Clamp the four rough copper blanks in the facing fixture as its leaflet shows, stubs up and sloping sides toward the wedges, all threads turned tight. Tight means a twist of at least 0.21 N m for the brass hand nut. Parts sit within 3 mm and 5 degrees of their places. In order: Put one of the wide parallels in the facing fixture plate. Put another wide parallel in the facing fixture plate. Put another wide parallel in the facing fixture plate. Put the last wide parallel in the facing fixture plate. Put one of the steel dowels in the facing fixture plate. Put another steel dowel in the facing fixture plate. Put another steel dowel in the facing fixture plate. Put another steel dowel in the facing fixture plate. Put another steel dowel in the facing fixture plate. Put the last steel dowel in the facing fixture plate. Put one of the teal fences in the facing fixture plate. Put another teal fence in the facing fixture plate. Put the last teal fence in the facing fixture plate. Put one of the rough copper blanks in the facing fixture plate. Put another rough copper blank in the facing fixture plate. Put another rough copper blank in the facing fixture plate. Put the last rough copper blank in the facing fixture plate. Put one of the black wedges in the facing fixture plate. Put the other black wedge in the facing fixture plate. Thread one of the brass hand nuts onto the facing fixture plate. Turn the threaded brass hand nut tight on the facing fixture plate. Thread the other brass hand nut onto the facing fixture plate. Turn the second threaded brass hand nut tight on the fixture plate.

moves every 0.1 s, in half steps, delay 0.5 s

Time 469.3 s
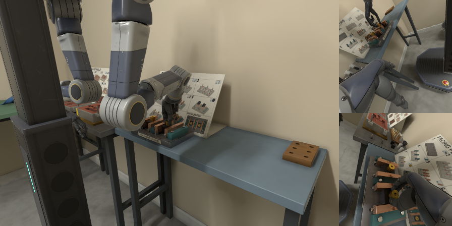C517 R496576467500600500478500597018t515530624i523562625m506564626r490540563l479539557e470536377 L380592474500600500400500499096t515512623i521394624m504394625r487393622l472396602e419535444

R498498500500514498500r500501498l500501498
R500498500500528500500t502523492i498491497
R500498500500536500500t503525491i498490497m499485494r499501499l500501499
R500498500500536500500t504528489i498488496m500484493r499501499l500501499
R500498500500536500500t505531487i498487495m500482492
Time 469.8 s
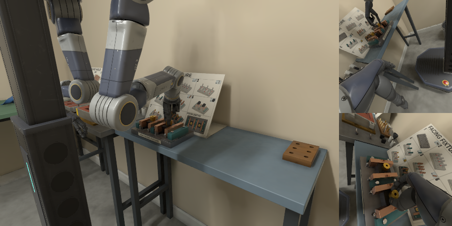C517 R496576467500600500493500600018t515530624i524561625m507564626r491540559l479540553e465535374 L380592474500600500400500499096t515512623i521394624m504394625r487393622l472396602e419535444

R500498500500536500500r500501499
R500498500502522500500r500502499
R500498498502508500500t508531487
hold
hold
